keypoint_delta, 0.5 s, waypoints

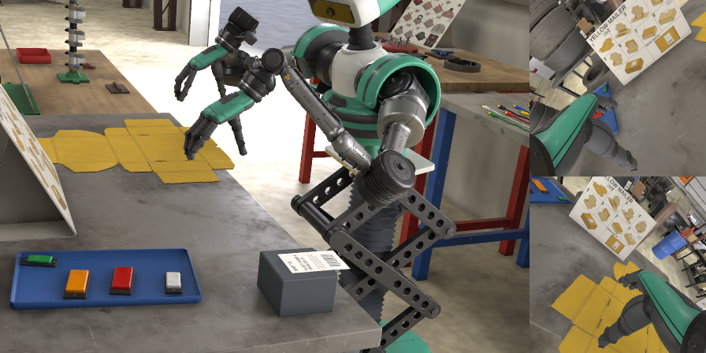R -119 489 1941, 0 100 0, -92 0 -39, 96, tips 15 -12 123, 21 106 124, 4 106 125, -13 107 122, -28 104 102. L -57 498 1524, 0 100 0, 95 0 32, 96, tips 15 12 123, 21 -106 124, 4 -106 125, -12 -107 122, -28 -104 102. Base. Camera 688, 3 34 94, 100 -9 0

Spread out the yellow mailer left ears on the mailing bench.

R411598528443511527535486422t500500500 L502573692488507442482491569 B500500500
